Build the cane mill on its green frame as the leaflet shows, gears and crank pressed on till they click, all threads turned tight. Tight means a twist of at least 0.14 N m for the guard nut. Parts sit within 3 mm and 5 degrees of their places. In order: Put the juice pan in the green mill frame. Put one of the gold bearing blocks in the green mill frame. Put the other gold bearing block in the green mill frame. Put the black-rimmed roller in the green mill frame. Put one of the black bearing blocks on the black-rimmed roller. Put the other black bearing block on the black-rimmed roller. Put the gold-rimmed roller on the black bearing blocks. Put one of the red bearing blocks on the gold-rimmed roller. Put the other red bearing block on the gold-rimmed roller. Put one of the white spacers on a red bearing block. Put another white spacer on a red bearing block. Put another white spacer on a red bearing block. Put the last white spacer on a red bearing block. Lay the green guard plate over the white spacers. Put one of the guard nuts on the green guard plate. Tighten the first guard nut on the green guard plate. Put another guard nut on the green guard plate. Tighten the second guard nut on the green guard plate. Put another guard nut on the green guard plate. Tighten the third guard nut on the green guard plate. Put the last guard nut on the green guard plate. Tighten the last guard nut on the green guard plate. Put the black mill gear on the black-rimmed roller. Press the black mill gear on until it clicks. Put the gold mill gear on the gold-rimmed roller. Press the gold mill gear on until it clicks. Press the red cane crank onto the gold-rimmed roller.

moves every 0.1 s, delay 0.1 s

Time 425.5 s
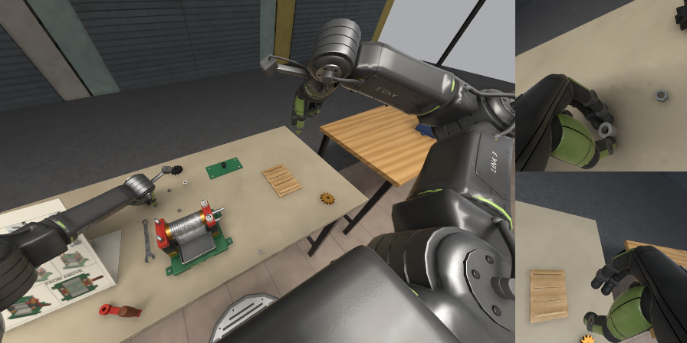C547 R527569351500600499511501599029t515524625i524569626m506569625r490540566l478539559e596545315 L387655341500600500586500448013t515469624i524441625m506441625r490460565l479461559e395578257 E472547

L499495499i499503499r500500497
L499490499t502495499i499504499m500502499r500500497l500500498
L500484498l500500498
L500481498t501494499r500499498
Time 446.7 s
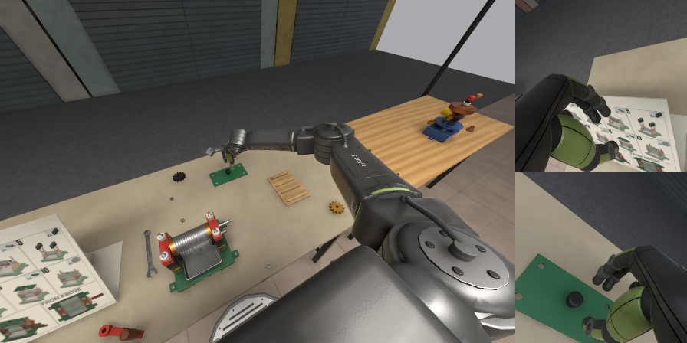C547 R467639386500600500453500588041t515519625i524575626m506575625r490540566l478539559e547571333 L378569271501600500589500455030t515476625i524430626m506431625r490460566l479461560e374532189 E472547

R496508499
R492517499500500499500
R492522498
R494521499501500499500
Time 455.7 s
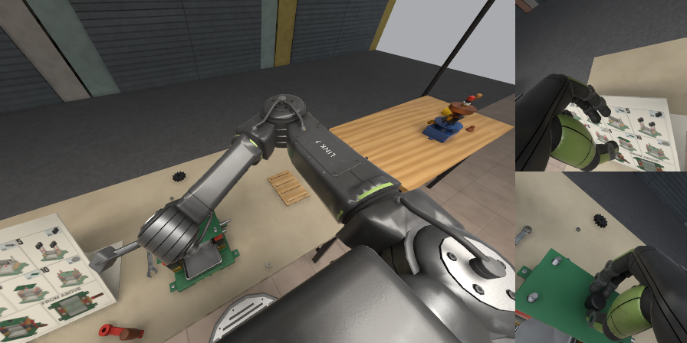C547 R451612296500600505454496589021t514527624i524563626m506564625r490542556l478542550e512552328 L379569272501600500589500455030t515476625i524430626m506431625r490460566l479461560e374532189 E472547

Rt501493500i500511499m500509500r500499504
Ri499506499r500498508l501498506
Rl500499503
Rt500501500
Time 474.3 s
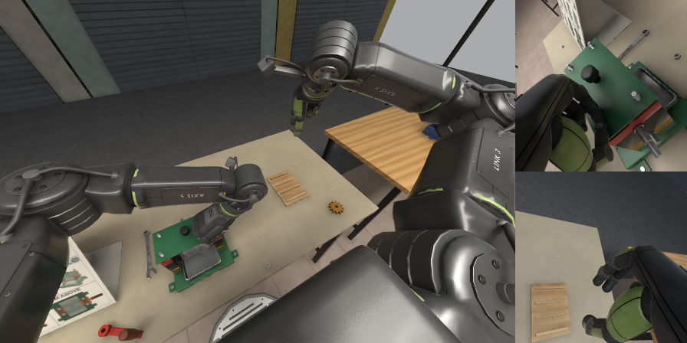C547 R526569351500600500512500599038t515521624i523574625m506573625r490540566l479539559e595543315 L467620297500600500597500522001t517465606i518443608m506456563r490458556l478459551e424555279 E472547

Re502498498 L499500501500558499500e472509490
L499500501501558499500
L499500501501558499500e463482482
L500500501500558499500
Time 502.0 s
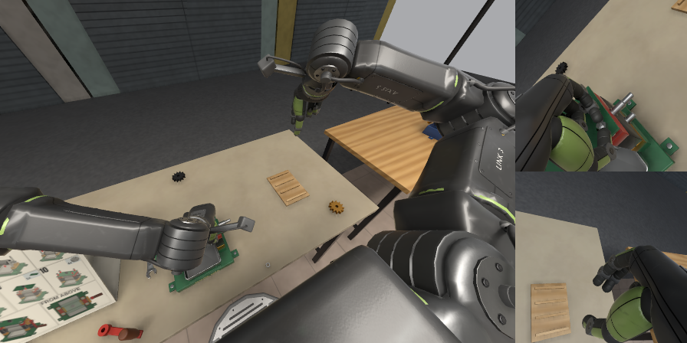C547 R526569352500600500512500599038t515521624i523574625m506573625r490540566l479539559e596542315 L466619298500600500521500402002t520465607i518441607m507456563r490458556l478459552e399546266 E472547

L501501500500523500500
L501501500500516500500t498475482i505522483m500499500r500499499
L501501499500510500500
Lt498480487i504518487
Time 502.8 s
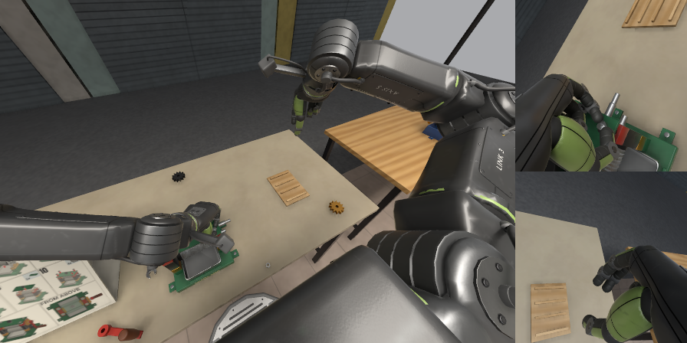C547 R526569351500600500512500599038t515521624i523574625m506573625r490540566l479539559e596542314 L466619298500600500485500401002t523466607i519441607m507455563r490458556l478459551e392543259 E472547

Lt497507500i499493500m500501505r500501502l500500503
Lt495507501i499494501m500501506r500501506l500501503
Lt493505500i499498500m499499507r500501505l501503504
Lt495503500i500499501m499500506l501502504
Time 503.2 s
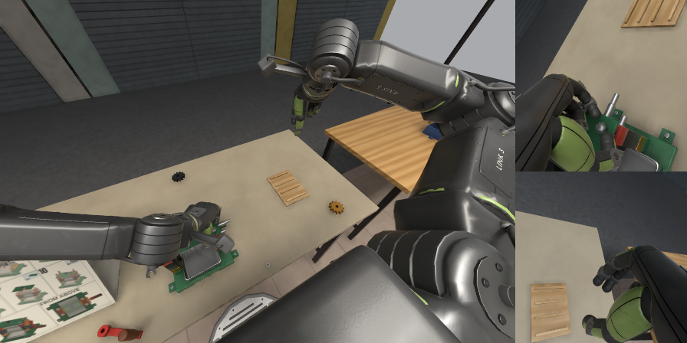C547 R526569351500600500512500599038t515521624i523574625m506573625r490540566l479539559e596542314 L466620298500600500485500401011t521472606i518435607m507457567r490459559l478459554e392543258 E472547

Lt496502500m500500505r500499504l501501504
Lt500496499i500503500r500500504
Lt502489497i501508497m500500499r500500501l500499500
Lt503483494i502513494m500500497r500500497l500500498
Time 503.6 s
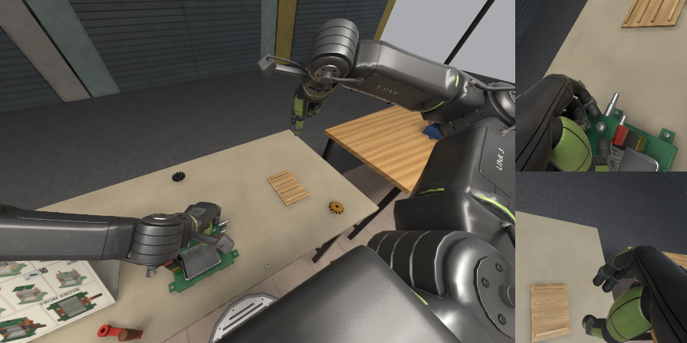C547 R526569351500600500512500599038t515521624i523574625m506573625r490540566l479539559e596542314 L466620298500600500485500401014t515474606i518435607m506457573r490459564l479461558e392543258 E472547

Lt501502501i499497501m500500501r500500502l500500501
Li499493503r500500502
L500498499501490500500t501507502i499492503
L500497498500473500500t500503501r500500501e518504518
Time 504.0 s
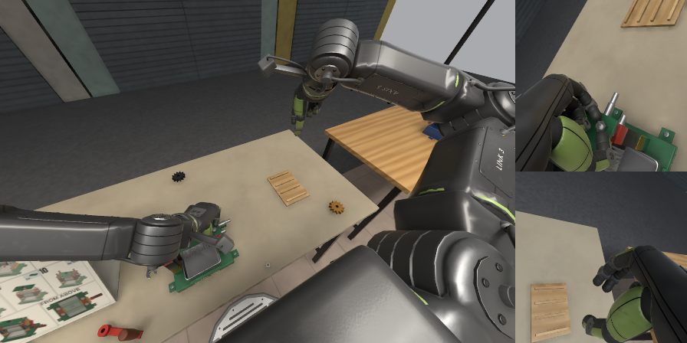C547 R526569351500600500512500599038t515521624i523574625m506573625r490540566l479539559e596542314 L466620298500600500485500401008t517470606i518437607m506457573r490460565l479461559e392543259 E472547

L500498497500461500500
L500498498500457501500t500499500
L500499498500466501500t500497499i500503499
L499499498500483500500t501489495i502511495m500500498r500500498l500500499
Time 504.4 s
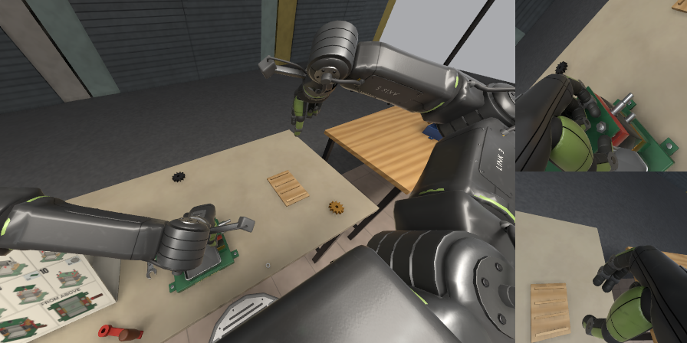C547 R526569351500600500512500599038t515521624i523574625m506573625r490540566l479539559e596542314 L466620297501600500535500406013t517473607i518433608m506457574r490460566l479461559e402547268 E472547

Lt500495498i500505498m499500500r500500499l501500500
Lt501487495i502511495m500500498r500500498l500500498
L499500499t500499500i500502500m500500501r500500501l501500500
Lt499504502i499496503l500500501
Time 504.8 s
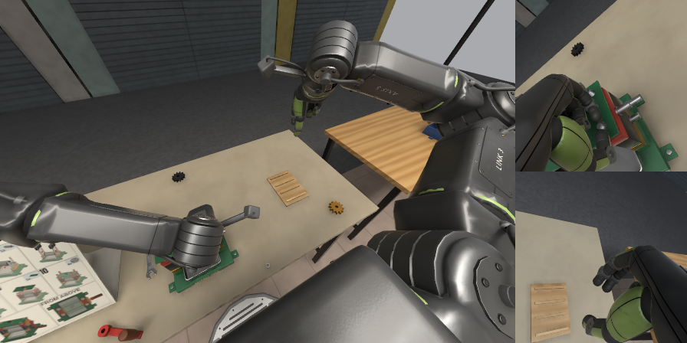C547 R526569351500600500512500599038t515521624i523574625m506573625r490540566l479539559e596542314 L466620297501600500548499412002t518466604i519441605m506457573r490460565l479461558e405549270 E472547

Lt499505502i499495503m500500502
L500501499
L500501499t500496501i500504501
Lt500495500
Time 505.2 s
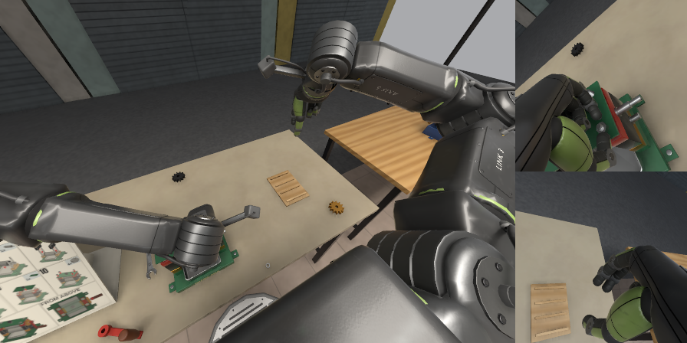C547 R526569351500600500512500599038t515521624i523574625m506573625r490540566l479539559e596542314 L466620297501600500548500412008t517470606i518436608m506457574r490460566l479461559e405549270 E472547

hold
Lt500502499i500505500
Li501505500
Li500503500
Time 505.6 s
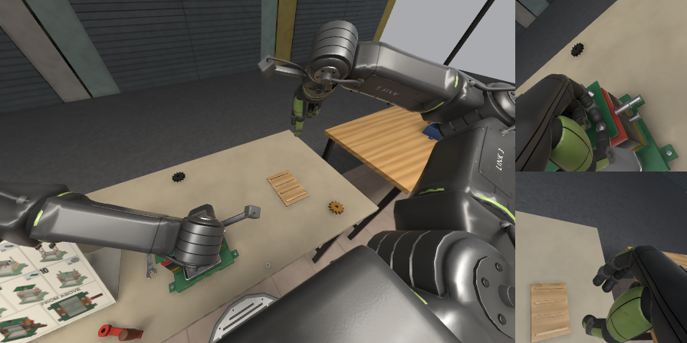C547 R526569351500600500512500599038t515521624i523574625m506573625r490540566l479539559e596542314 L466620298501600500548500412003t517468607i518442608m506457574r490460566l479461559e405549270 E472547

Lt502490496i502508495m500500499r500500499l500500499
Lt503480490i504515489m500500497r500500497l501500497
Lt503474484i505521482
Li505522482m500500497r500500497l501499497
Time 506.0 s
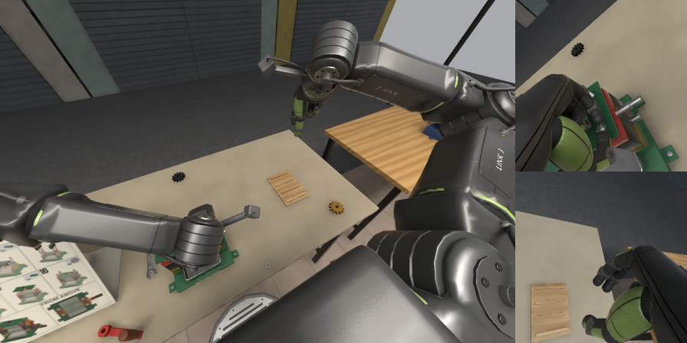C547 R526569351500600500512500599038t515521624i523574625m506573625r490540566l479539559e596542314 L466620298501600500548500412002t518467606i519444608m506457573r490460564l479461558e405549270 E472547

Lt504474483i506524481m500500497r500500497l501500498
Lm500500497l500500498
Li506525480m500500497r500500497l500500498
hold
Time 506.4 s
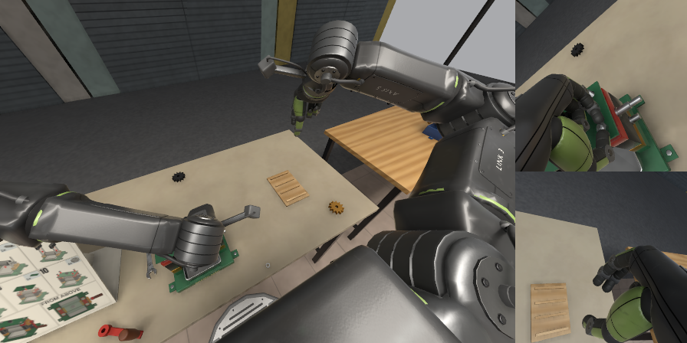C547 R526569351500600500512500599038t515521624i523574625m506573625r490540566l479539559e596542314 L466620298501600500548500412001t517466607i519443608m506457569r490460561l479461555e405549270 E472547

Lm500500497r500499497l500499498
L500501498500505500500
L499501498500515500500m500500497l500499498
L499501499500524500500i506525479m500499498r499499498
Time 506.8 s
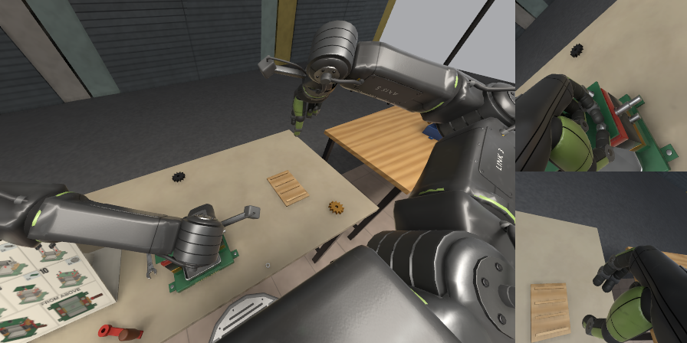C547 R526569351500600500512500599038t515521624i523574625m506573625r490540566l479539559e596542314 L466620298501600500546500411001t518466607i518443609m506457566r490459558l479460553e405549270 E472547

L500501499500530500500
L500501499500529500500
L500501499500522500500t501475482m500499499r500498499l500499500
L501501499500513500500
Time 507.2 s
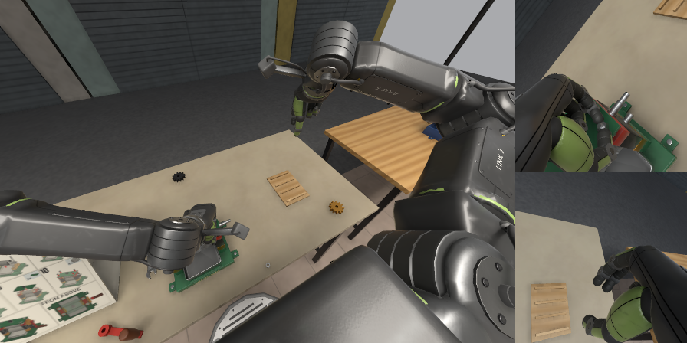C547 R526569351500600500512500599038t515521624i523574625m506573625r490540566l479539559e596542314 L466620298500600500509500400002t520466607i518443609m506456564r490458556l478459551e396545263 E472547

L501501498501506500500
L501501498501503500500t499486492i503515491r500501500
Lt501500500i500501500m500501501l500501500
Lt500502500i500498500
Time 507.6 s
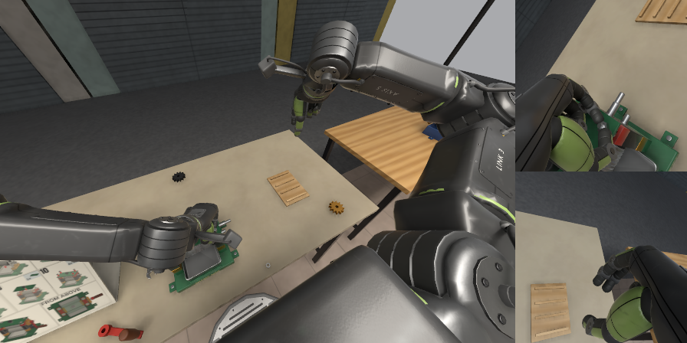C547 R526569351500600500512500599038t515521624i523574625m506573625r490540566l479539559e596542314 L466620298500600500497500400002t521466607i518443609m506455563r490457556l478458551e394544261 E472547

Lt500505501i499496500
L500501498t499509500i499490499m500500503r500501502l501500501
Lt498507500i499490500m500500506r500501506l501502503
Lt497505500i499491500m500501507r500500505l501501505
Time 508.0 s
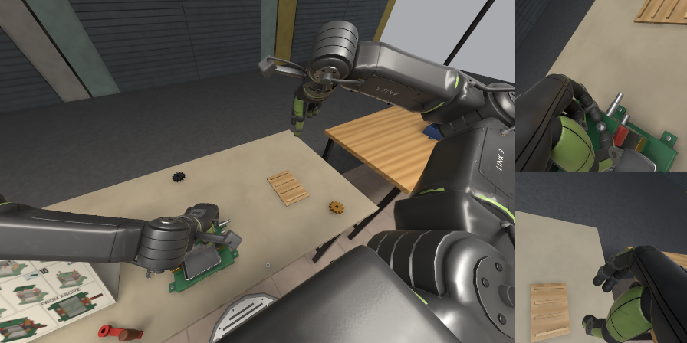C547 R526569351500600500512500599038t515521624i523574625m506573625r490540566l479539559e596542314 L466620298500600500496500400008t520471607i518439608m506456564r490458556l478459551e394545261 E472547

Lt496502500m500500506r500501503
Lt498497499i500502499m500500505r500501505l500500505
Lt501488496i502511496m500500501r500501503l500500502
Lt503479492i504519491m500500497r500499499l500500499
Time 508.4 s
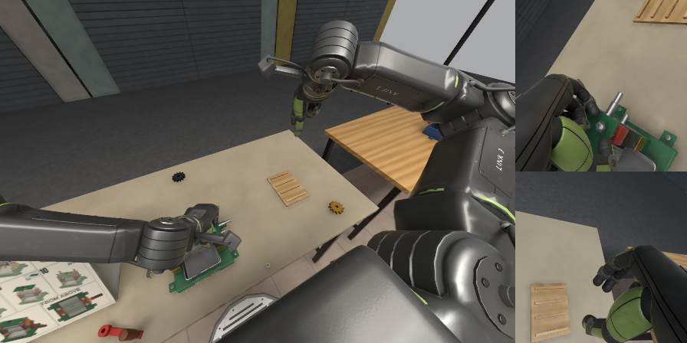C547 R526569351500600500512500599038t515521624i523574625m506573625r490540566l479539559e596542314 L466620298500600500496500400016t517475606i517432607m506456573r490460562l479460557e394545261 E472547

Lt503477489i504521489r500500497l501499498
Lt499506502i498493504m500500502r500500502l500500502
L501499499500494500500t499507502i497492504m500500504r500501503l500500502
L500498499500481500500t499509502i497490504r500500502
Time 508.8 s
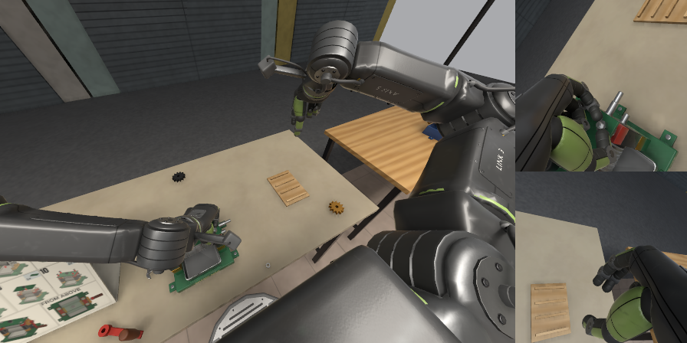C547 R526569351500600500512500599038t515521624i523574625m506573625r490540566l479539559e596542314 L466620298500600500496500400003t518466605i519440605m506456571r490460563l479460557e394545261 E472547

L499497499500479500500t500499500i500503500r500500501l501501501
Lt501488496i502514495m500500497r500499499l501500499
Lt502479490i504522488r500500497l500500497
Lt500501501i499497501m500500501r500500501l500500501
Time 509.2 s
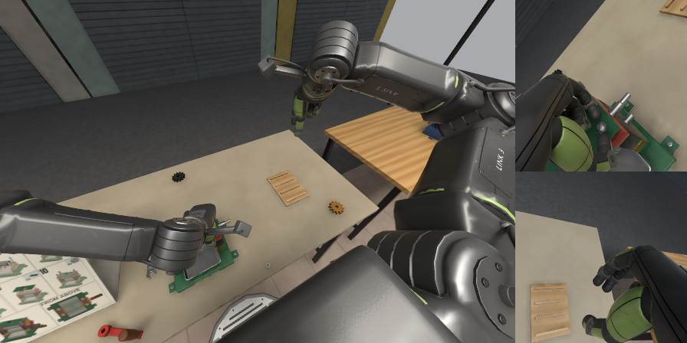C547 R526569351500600500512500599038t515521624i523574625m506573625r490540566l479539559e596542314 L466620298500600500518500402005t517468605i518439607m506456573r490460565l479461559e398546265 E472547

L500500498t500503501i499494502l500500502
L500501498500500500500t499504502i497492503l500500502
L500501499t500494497i501509497m500500499r500499500
Lt502482491i504520490m500500497r500500497l500500497
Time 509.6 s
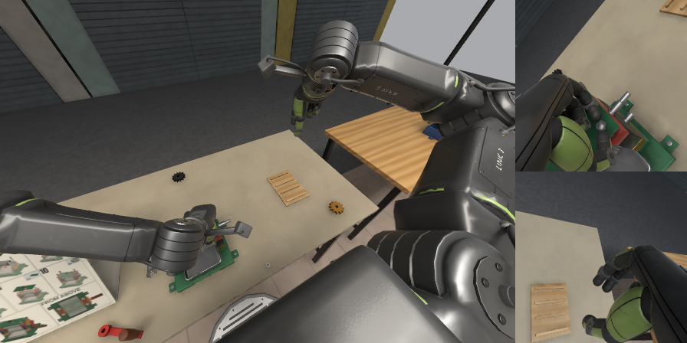C547 R526569351500600500512500599038t515521624i523574625m506573625r490540566l479539559e596542314 L466620297500600500518500402007t518469606i518437607m507456574r490460566l479461559e398547265 E472547

Lt503476485i505525483m500500497l501500497
Li505521485m500500497r500500497
Lt503476485i505523484m500500497r500500497l501499498
Lm500500497l500500498
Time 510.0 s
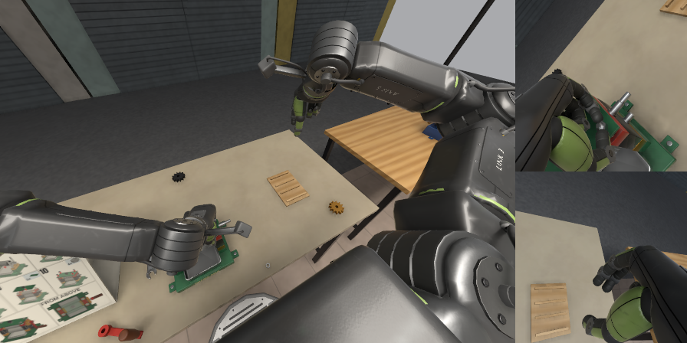C547 R526569351500600500512500599038t515521624i523574625m506573625r490540566l479539559e596542314 L466620298500600500518500402002t518466605i519442607m507456571r490460563l479461556e398547265 E472547

Lm500500497r500500497l500500498
Lm500500497r500500497l500500498
hold
L500501499500505500500i505523482m500500497r499499498l500499498
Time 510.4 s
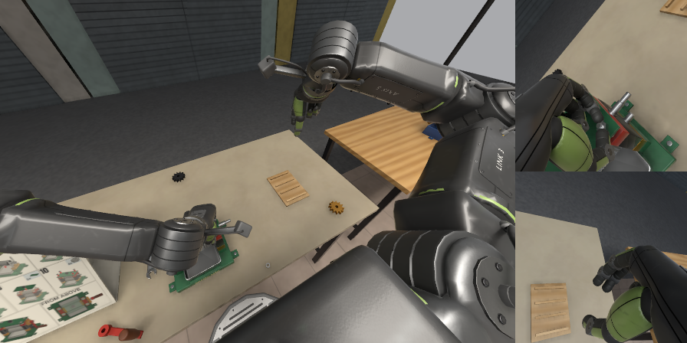C547 R526569351500600500512500599038t515521624i523574625m506573625r490540566l479539559e596542314 L466620298500600500518500402001t518465606i519442608m507456567r491460559l479460554e398547265 E472547

L500501499500514500500
L500501499500522500500
L500501499500527500500m500499499r500499499l500499499e483491483
L500501499500529500500
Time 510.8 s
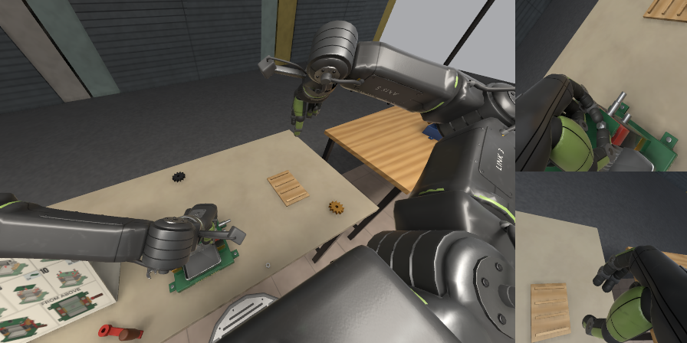C547 R526569351500600500512500599038t515521624i523574625m506573625r490540566l479539559e596542314 L466620298500600500500500400001t519466606i518442608m507456564r490459557l478459552e395545262 E472547

L501502499500530500500
L502502498500527499500t499476483m500499499r500499499
L502501498500520499500e496489493
L502501497500513500500
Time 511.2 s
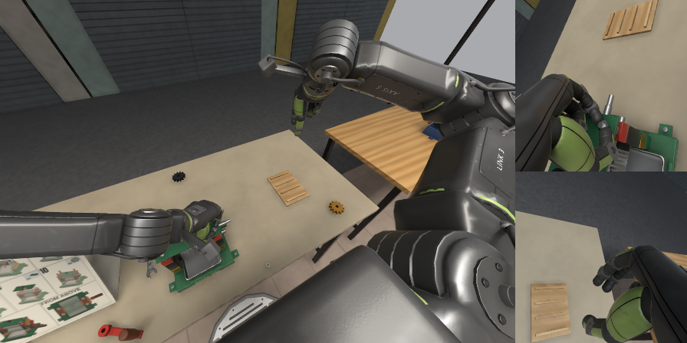C547 R526569351500600500512500599038t515521624i523574625m506573625r490540566l479539559e596542314 L466619298500600500460500408002t522466606i518442608m507455563r490458556l478458551e389540255 E472547

hold
L502502496500503500500t499487493i503514492
Lt501500500i500501500
Lt500502500i500498500
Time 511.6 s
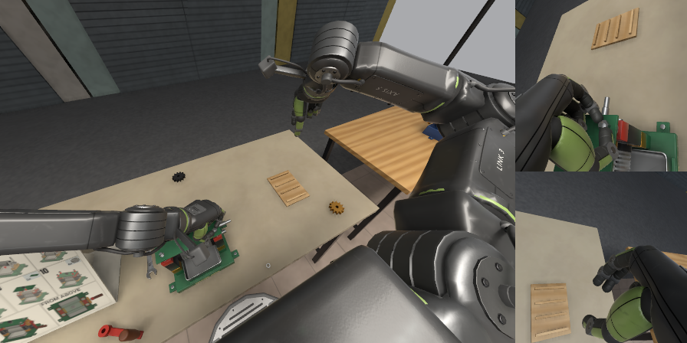C547 R527569351500600500512500599038t515521624i523574625m506573625r490540566l479539559e597542314 L466620298500600500450500413002t522466606i518442608m507455562r490458556l478458551e389538253 E472547

Lt501505500i500496500
L500501498t499508501i499492500m500501503r500501502l500501501
Lt497505500i499492500m500502507r500503503l500500503
Lt496503500i499492500m500502507r500501506l500501503
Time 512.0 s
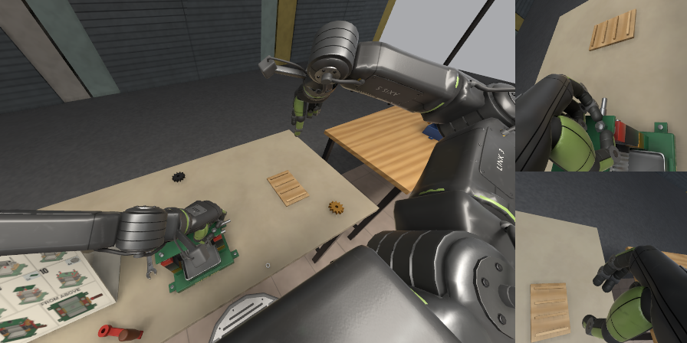C547 R526569351500600500512500599038t515521624i523574625m506573625r490540566l479539559e596542314 L466620298500600500450500414009t522471606i518438607m507455563r490458556l478459551e389538254 E472547

Lt496501500m500501507r500501504l501503504
Lt496500500i499497501m500500505r500500503l501502505
Lt499495499i501504499r500500504
Lt501487495i502513495m500500499r500499501l500499501
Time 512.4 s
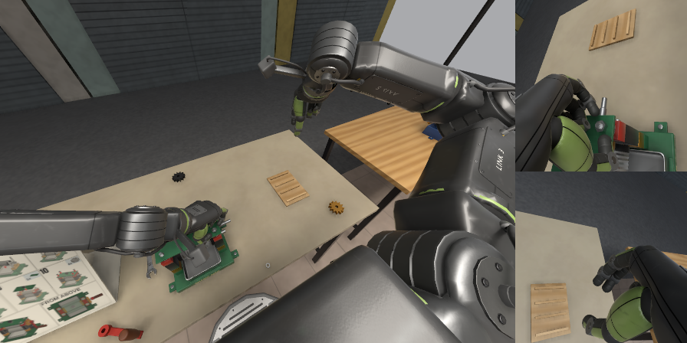C547 R526569351500600500512500599038t515521624i523574625m506573625r490540566l479539559e596542314 L466620298500600500449500414014t517473606i517431607m507457572r490460562l479461556e389538254 E472547

Lt503480491i504519491m500500497r500499498l501499498
Lt502483492i503516492m500500497r500500497
L500498498500488500500t500507503i498494504m500500503r500500502l500500502
L501497498500467500500t499509503i497493504r500501503l500500502
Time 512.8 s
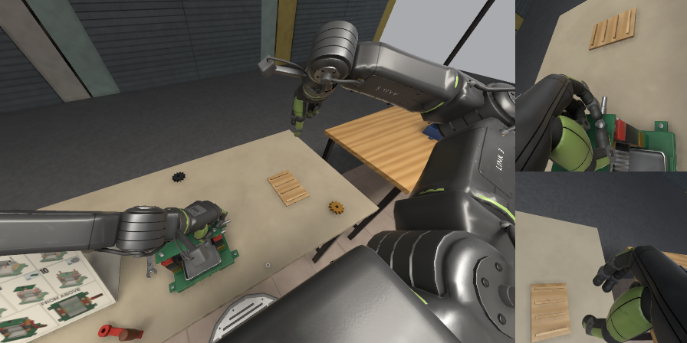C547 R526569351500600500512500599038t515521624i523574625m506573625r490540566l479539559e596542314 L466620298500600500450500414002t518466604i520439605m507457570r490459562l479460556e389538254 E472547

L500497499500452500500t499511503i496492504r500501503e522518526
L500498499500446500500t500504501i499497501r500500502l500500501
L500499499501458501500t500497499i500504499l500501501
L499499498501480501500t501486495i502513494m500500498r500499499l500500499
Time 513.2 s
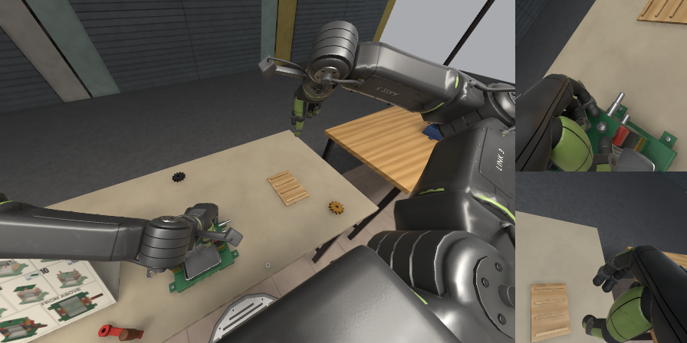C547 R526569351500600500512500599038t515521624i523574625m506573625r490540566l479539559e596542314 L466620298501600500510499400015t517475607i517432609m507457574r490460565l479460559e397545263 E472547

L499499498t502478490i504520489m500500497r500500497l500500497
L498500498500499500500t503477487i504520487m500500497l501500497
Lt500503500i499494503m500500502r500500502l500500502
L499501499t499504501i498493504r500500502l500500502
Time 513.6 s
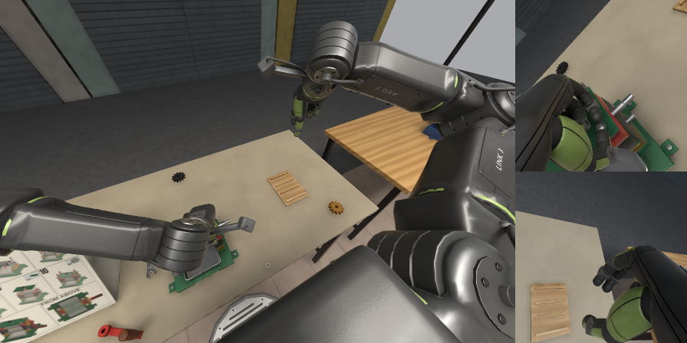C547 R526569351500600500512500599038t515521624i523574625m506573625r490540566l479539559e596542314 L466620298501600501528500404002t518466605i520441605m507457572r490460563l479461557e400547267 E472547

L499502499t500496498i500505499m500500501
Lt502485493i503518491m500500497r500500497l500500498
Lt503477487i505524484
Lt503478487m500500497r500500497l501499497
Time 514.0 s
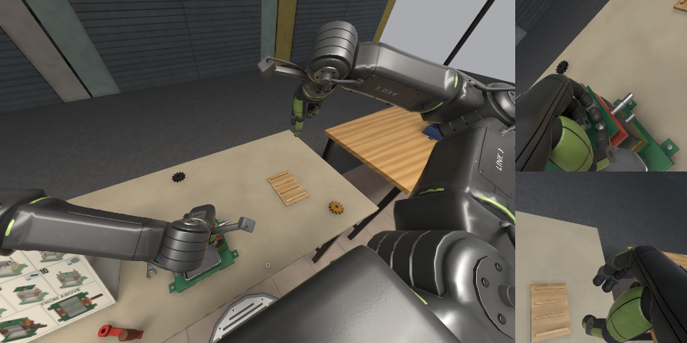C547 R526569351500600500512500599038t515521624i523574625m506573625r490540566l479539559e596542314 L466620298500600500528500404002t518466605i519442606m507457573r490460564l479461558e401548267 E472547

Lt503475485i505523484m500500497r500500497
Lm500500497l501499498
Lt503476484i505523483m500500497r500500497l500500498
Li505523482m500500497l500500498
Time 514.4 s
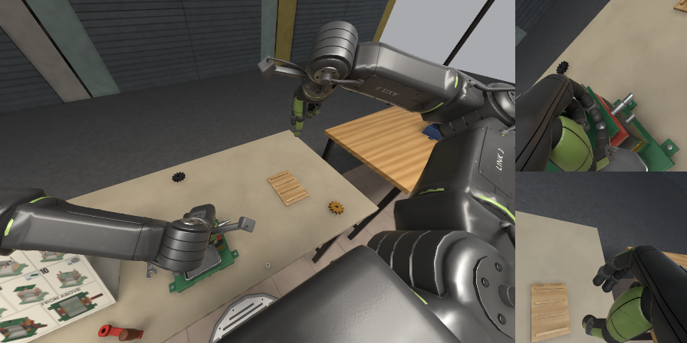C547 R526569351500600500512500599038t515521624i523574625m506573625r490540566l479539559e596542314 L466620298500600501528500404001t518466606i519442608m507457568r490460561l479460555e401547267 E472547

Lt503476483m500500497r500499497l500500498
L499501499500505500500
L499501499500515500500m500499498l500499498
L500501500500524500500r499499499
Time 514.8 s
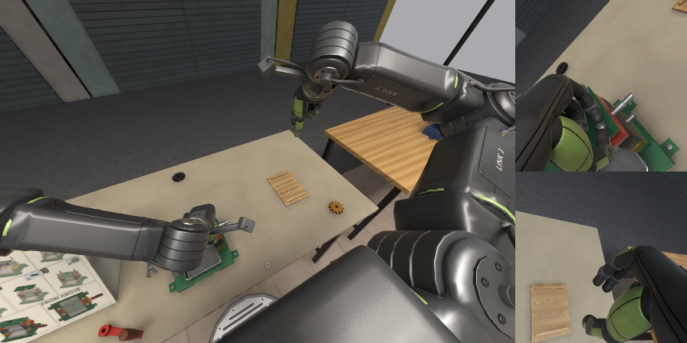C547 R526569351500600500512500599038t515521624i523574625m506573625r490540566l479539559e596542314 L466620298500600501525500403001t518465606i519442608m507457565r491459557l479460552e400547266 E472547

L500501500500530500500
L500501500500529500500m500499499r499499499
L501501500500522500500
L501501499500513500500
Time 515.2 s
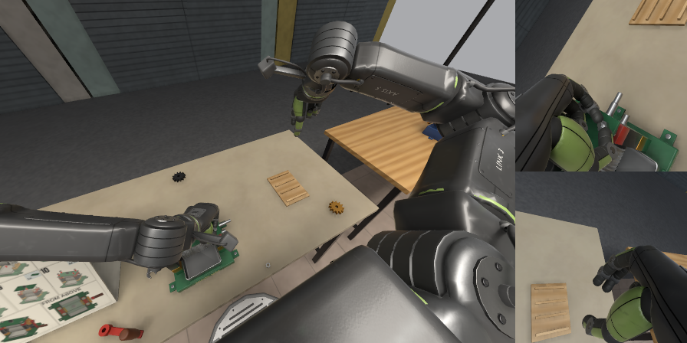C547 R526569351500600500512500599038t515521624i523574625m506573625r490540566l479539559e596542314 L466620298500600500487500401002t522466606i518442608m507456564r490458556l478459551e392544259 E472547

L501502499500507500500
Lt498487492i503514491
Lt499500500i500501500
Lt500502500i500498500
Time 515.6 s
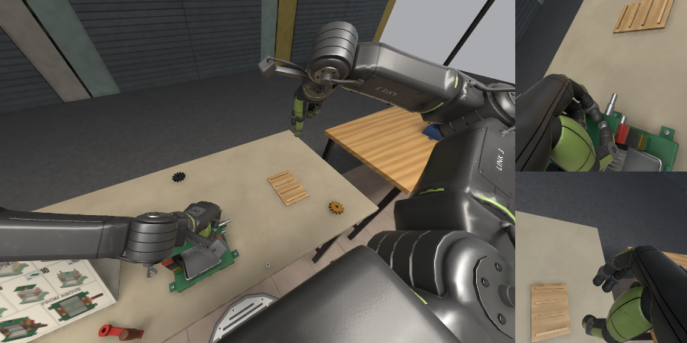C547 R526569351500600500512500599038t515521624i523574625m506573625r490540566l479539559e596542314 L466620298500600500475500403002t523466607i518442608m507455563r490458556l478459551e391543257 E472547

Lt500504500i499495500
L500501498500501500500t499507501i499491500m500501503r500501502l500501501
Lt496507501i499491500m500501507r501503503l501503503
Lt495506500i499492500m500502507r500501506l500502505
